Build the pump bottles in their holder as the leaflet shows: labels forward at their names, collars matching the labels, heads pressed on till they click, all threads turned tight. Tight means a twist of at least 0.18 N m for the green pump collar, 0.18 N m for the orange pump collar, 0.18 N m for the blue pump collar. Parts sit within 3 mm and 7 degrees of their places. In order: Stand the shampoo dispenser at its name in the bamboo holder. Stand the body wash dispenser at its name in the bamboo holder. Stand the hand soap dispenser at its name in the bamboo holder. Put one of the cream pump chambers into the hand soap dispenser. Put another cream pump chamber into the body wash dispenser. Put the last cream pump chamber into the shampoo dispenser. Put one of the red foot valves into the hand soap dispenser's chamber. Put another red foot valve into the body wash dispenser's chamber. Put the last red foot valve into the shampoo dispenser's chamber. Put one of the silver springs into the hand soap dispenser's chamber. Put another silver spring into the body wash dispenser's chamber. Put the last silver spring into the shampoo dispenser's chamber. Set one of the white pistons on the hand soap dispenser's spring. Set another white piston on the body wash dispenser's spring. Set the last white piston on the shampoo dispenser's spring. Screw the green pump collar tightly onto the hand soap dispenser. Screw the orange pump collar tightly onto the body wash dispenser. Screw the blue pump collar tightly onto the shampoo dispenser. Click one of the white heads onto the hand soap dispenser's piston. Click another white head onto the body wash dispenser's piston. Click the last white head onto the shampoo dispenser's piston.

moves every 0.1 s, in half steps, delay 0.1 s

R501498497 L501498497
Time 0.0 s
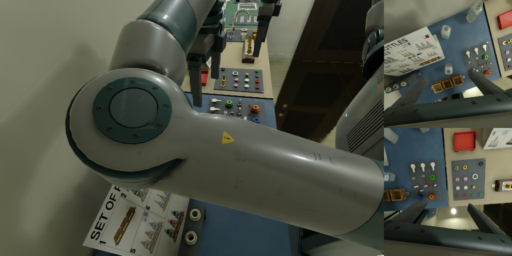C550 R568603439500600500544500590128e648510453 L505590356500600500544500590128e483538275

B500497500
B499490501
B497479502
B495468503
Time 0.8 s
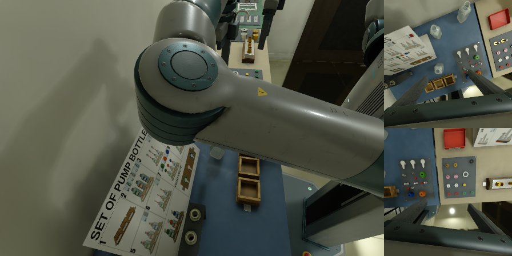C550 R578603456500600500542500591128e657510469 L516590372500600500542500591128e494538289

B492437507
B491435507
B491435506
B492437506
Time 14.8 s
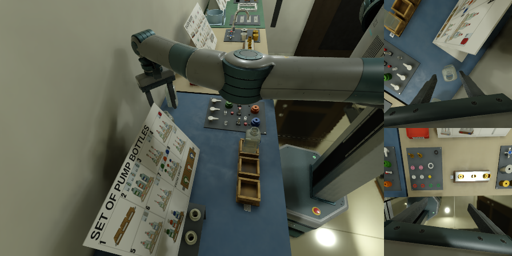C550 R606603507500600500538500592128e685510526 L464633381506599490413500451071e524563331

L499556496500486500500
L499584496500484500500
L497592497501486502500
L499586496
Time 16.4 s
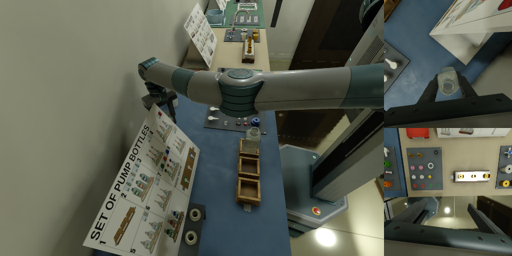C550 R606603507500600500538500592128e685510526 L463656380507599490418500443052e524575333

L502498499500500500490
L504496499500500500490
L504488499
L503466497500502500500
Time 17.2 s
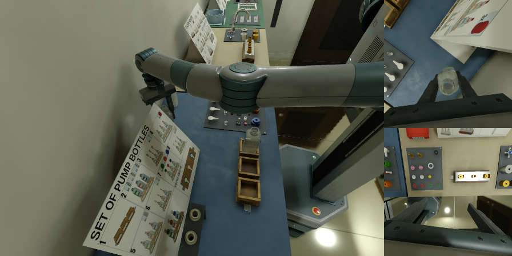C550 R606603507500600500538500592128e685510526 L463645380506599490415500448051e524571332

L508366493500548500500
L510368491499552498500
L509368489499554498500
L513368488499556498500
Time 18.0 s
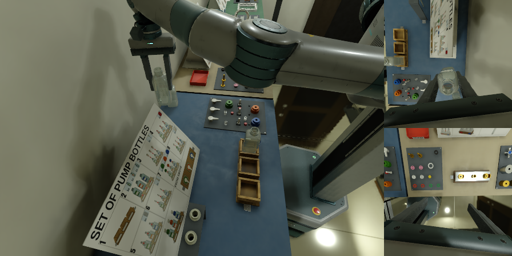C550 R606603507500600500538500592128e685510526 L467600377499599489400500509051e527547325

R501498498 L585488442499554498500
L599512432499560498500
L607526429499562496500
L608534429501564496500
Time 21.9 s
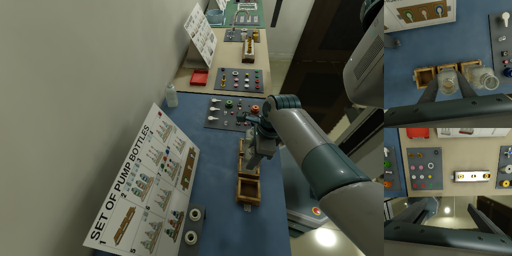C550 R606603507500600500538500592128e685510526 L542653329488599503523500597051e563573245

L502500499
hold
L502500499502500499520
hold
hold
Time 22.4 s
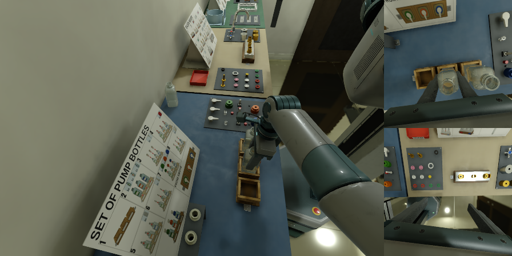C550 R606603507500600500538500592128e685510526 L542654329489599503523499597071e564573245

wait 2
L502494499
L502488499
L502468499
L502444499
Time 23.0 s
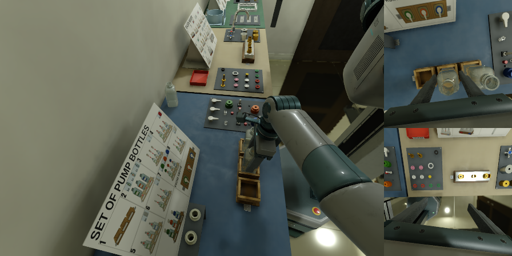C550 R606603507500600500538500592128e685510526 L542653329489599503523499597071e564572244

L502412499
L501396502
L491402513
L479424529498498501500
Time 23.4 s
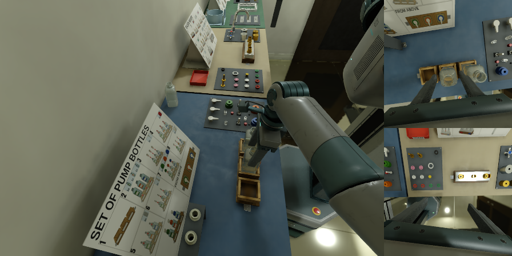C550 R606603507500600500538500592128e685510526 L542640329488599504523499597071e565570244

L461454553499496502500e440470553
L445476574e422472577
L431490591501496502500e416476589
L425494599501494504500e416482597
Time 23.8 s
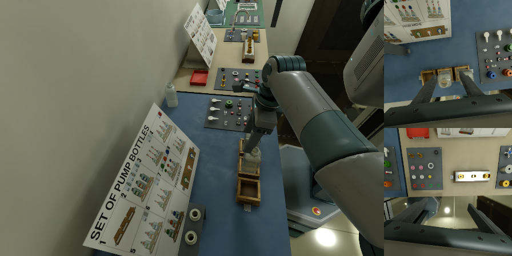C550 R606603507500600500538500592128e684510526 L535630337488599503521500598071e557565251

L426498603e420484605
L426498603502494506500
L426498603502494506500
L423498601502494506500
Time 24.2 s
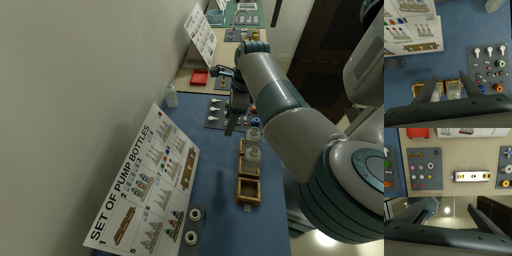C550 R606603507500600500538500592128e685510526 L522630355486599502518500598071e542561269

L421498602502494506500
L421498602502494506500e454496605
L423498601502494506500e459492610
L423498601502494506500
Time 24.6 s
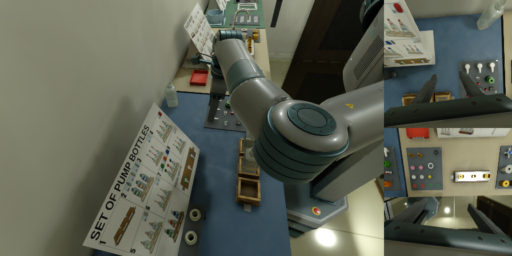C550 R606603507500600500538500592128e685510526 L508630373484599502514500599071e532561288

L423496601502494506500
L423498601502494506500
L423498602502494508500
L421498600502494508500
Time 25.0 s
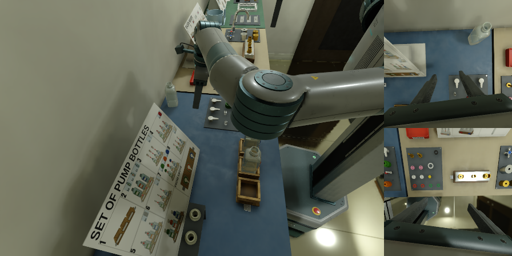C550 R606603507500600500538500592128e685510526 L494629392482598502510500599071e527560308

L421496600502494508500
L421498600502494506500
L423498600502494506500
L423498600502494506500
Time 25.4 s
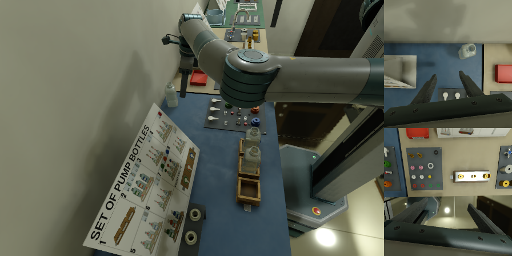C550 R606603507500600500538500592128e685510526 L481629410480598501506500600071e525561329

L427496594
L432498587500496506500
L445508568
L460520547502498506500
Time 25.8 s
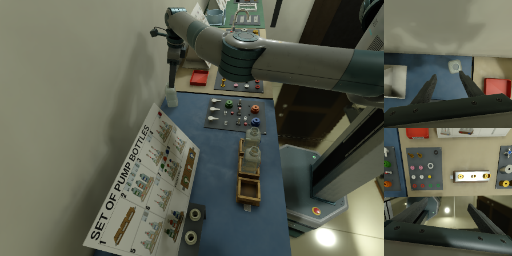C550 R606603507500600500538500592128e685510526 L466629429478598501503500600071e529564360

L476520524
L487512506
L495504497
hold
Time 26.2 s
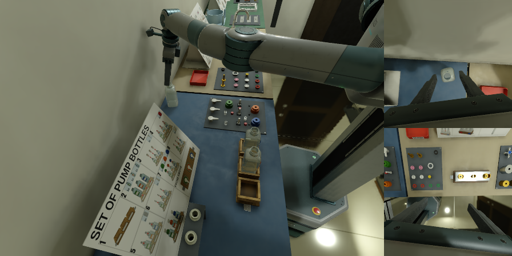C550 R606603507500600500538500592128e685510526 L462632434477597501502500600071e531566366

hold
hold
hold
hold
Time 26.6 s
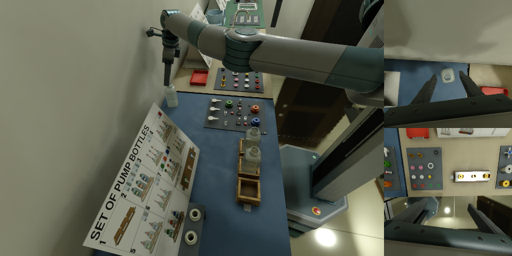C550 R606603507500600500538500592128e685510526 L462633434476597501503499600071e531566366

L504498493
hold
hold
hold
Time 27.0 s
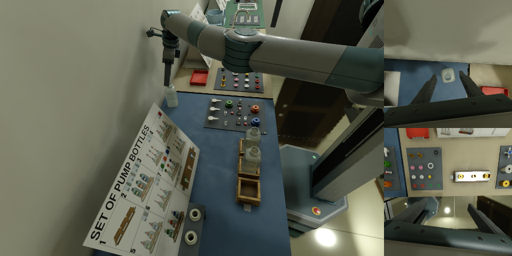C550 R606603507500600500538500592128e685510526 L462633434476597501503499600071e531566366

hold
L500528494500494500518
L500558492500490500500
L501586489500490500500
L500592492500492500500
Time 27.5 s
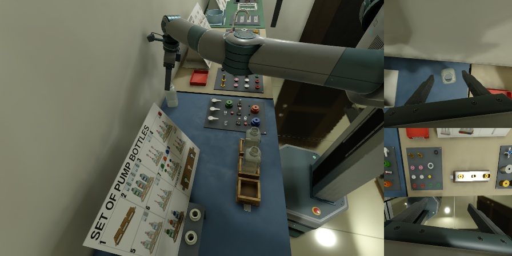C550 R606603507500600500538500592128e685510526 L462639433477597500499500600089e531568366

L500586494
L503570495
L503542497
L503520497
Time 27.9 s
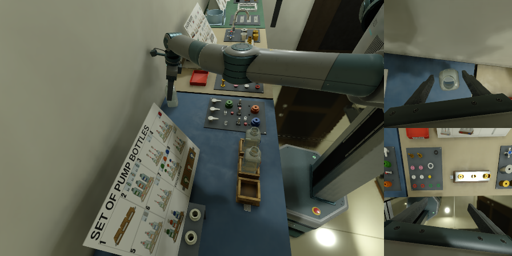C550 R606603507500600500538500592128e685510526 L462654433477597499496500600089e532577367

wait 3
L503498497500500500460
L503498497500500500460
L503498497500500500460
hold
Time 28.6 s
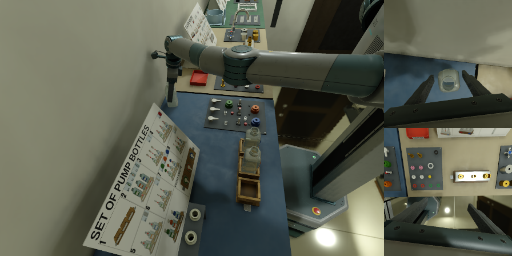C550 R606603507500600500538500592128e685510526 L462655433477597499496500600089e532579368

hold
L501498496501500502460
L501498496501500502460
L501498496500500500490
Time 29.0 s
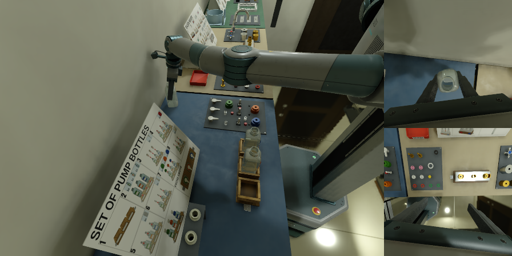C550 R606603507500600500538500592128e685510526 L462655433476597499496500600053e532579368

L503498497500500500490
L503498497500500500490
L503496497500500500490
hold
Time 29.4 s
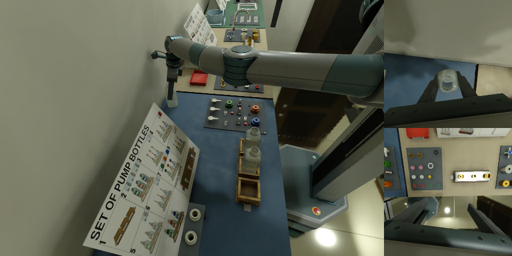C550 R606603507500600500538500592128e685510526 L462655433476597499496500600052e532579368

L503490495
L507472490
L514454477500496500500
L530446447500480500500
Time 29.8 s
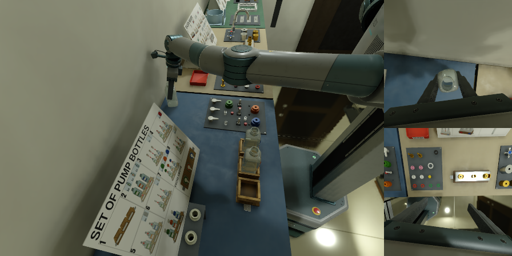C550 R606603507500600500538500592128e685510526 L462654432476597499496500600051e531578367

L547450418500462500500
L561456395502448499500
L566460385501440498500
L570462382501434498500
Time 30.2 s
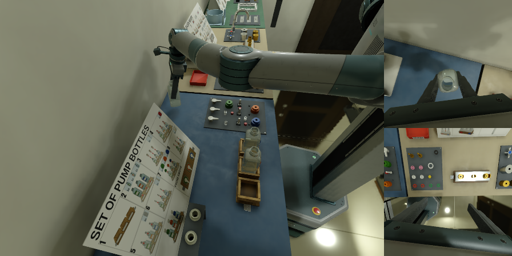C550 R606603507500600500538500592128e685510526 L468645421475597495478500598051e526571350

L572462381499430496500e493468404
L572462381499426496500e497468411
L574462381499422496500
L573462379499420498500
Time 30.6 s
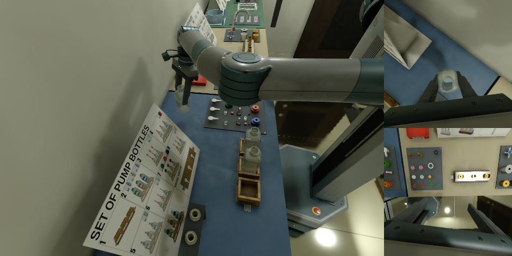C550 R606603507500600500538500592128e685510526 L482638398481597485436499577051e524563326

L574462381499418498500
L574460381499416498500
L574462383499414496500
L575462385499414496500
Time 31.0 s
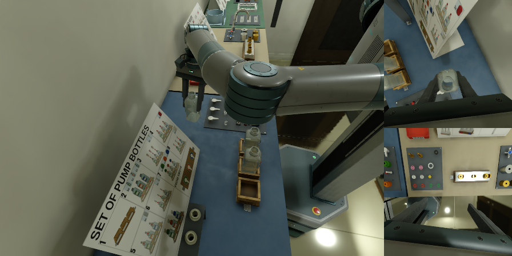C550 R606603507500600500538500592128e685510526 L494631378490597479407499537051e527560308

L573462387499414498500
L573460387499414498500e533484399
L575462386499414498500e540484395
L575462386499416498500
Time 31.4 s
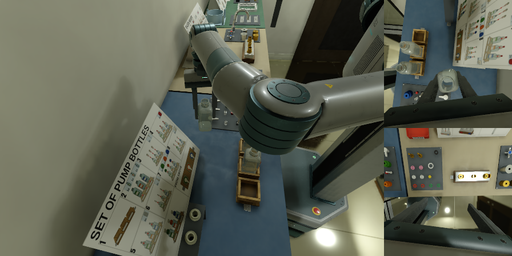C550 R606603507500600500538500592128e685510526 L507625358502597477401499486051e532557289

L574462389499418498500
L574462389499420496500
L573462391501420496500
L573464391499424498500
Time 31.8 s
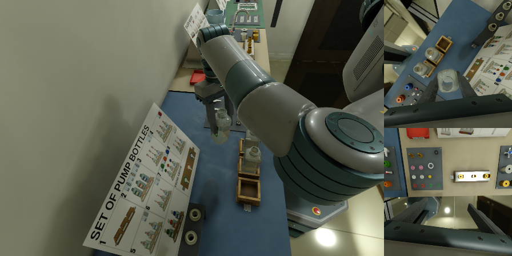C550 R606603507500600500538500592128e685510526 L518619341512597480416499445051e540557274

L573464391499426498500
L572468389499430498500
L571472392499434498500
L562484405499446498500
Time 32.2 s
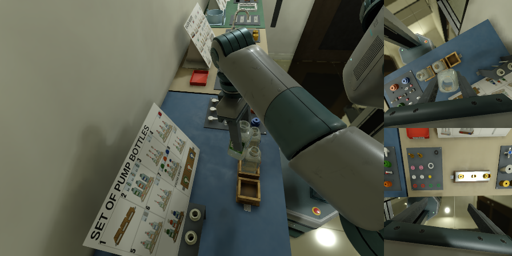C550 R606603507500600500538500592128e685510526 L530613321519597488449500414051e555559254

L550500423499458498500
L534524451499472498500
L518542476
L508538491499494498500
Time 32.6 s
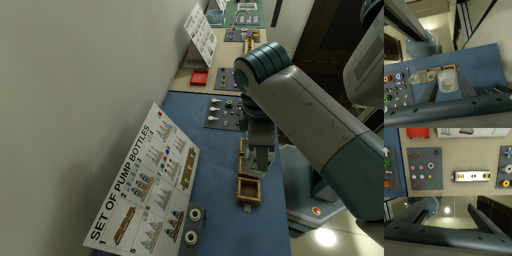C550 R606603507500600500538500592128e685510526 L540614306523597495476500403051e570565240

L504522499
hold
hold
hold
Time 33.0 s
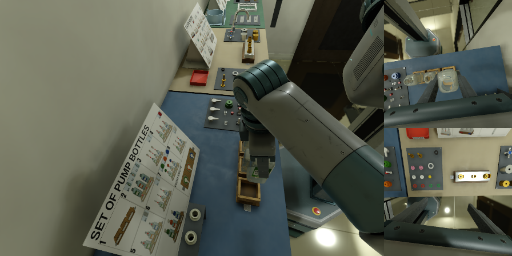C550 R606603507500600500538500592128e685510526 L540619306524597495477500403051e571566240

hold
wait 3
L501498504
hold
hold
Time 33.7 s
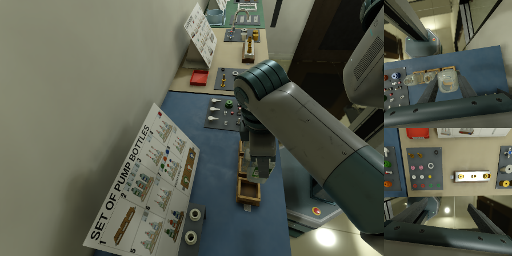C550 R606603507500600500538500592128e685510526 L540618306523597495477500403051e571566240

hold
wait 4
L502520501
L502542501500492500500
L503550503500464500500
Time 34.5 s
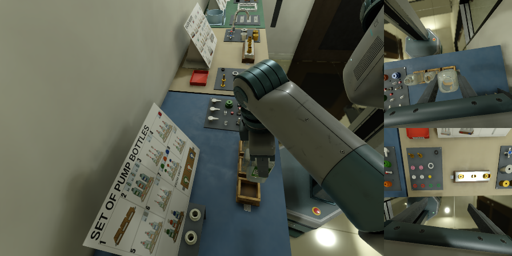C550 R606603507500600500538500592128e685510526 L540620307523597495477500403051e571567240

L503542503501432502500
L503532503499410502500
L502526506501402502500
L500522506500400500500
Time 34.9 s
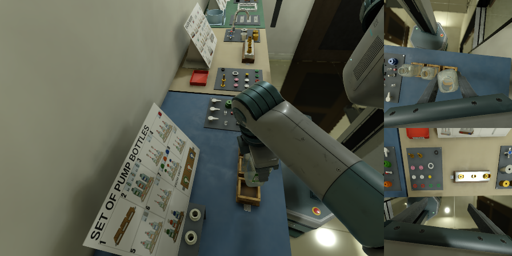C550 R606603507500600500538500592128e685510526 L540628307523597504518500402051e576570236

L500520506500400500500
L498520507500400500500
L498522507500402500500
L497524505500402500500
